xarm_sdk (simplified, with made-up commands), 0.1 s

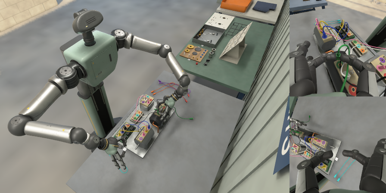R 521 -323 249, 40 49 -77, 42 -85 -32, 22, tips 0 -21 129, 23 101 131, 0 19 130, -23 103 129. L 513 60 160, -41 -74 -54, -86 50 -3, 7, tips 0 14 129, 23 -78 145, 0 -10 131, -23 -78 145. Base. Camera 905 -640 1247, -38 54 -75, 84 55 -4
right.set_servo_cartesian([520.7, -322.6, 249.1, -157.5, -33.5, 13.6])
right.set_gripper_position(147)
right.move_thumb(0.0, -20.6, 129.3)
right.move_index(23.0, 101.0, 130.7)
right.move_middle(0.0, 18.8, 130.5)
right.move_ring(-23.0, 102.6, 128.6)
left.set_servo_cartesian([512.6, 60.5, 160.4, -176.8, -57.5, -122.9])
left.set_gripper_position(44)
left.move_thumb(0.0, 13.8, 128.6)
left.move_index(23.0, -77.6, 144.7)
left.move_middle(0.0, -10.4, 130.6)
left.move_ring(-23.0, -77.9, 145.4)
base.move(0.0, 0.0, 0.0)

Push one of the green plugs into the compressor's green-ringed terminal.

right.set_servo_cartesian([521.0, -322.8, 249.0, -157.4, -33.5, 13.6])
right.set_gripper_position(145)
right.move_thumb(0.0, -20.0, 129.3)
right.move_index(23.0, 103.6, 128.2)
right.move_middle(0.0, 18.9, 130.3)
right.move_ring(-23.0, 103.0, 128.2)
left.set_servo_cartesian([515.0, 59.8, 155.6, -176.8, -57.4, -123.0])
left.set_gripper_position(0)
left.move_thumb(0.0, 7.5, 125.0)
left.move_index(23.0, -77.7, 144.6)
left.move_middle(0.0, 0.1, 124.1)
left.move_ring(-23.0, -76.9, 145.4)
base.move(0.0, 0.1, 0.0)
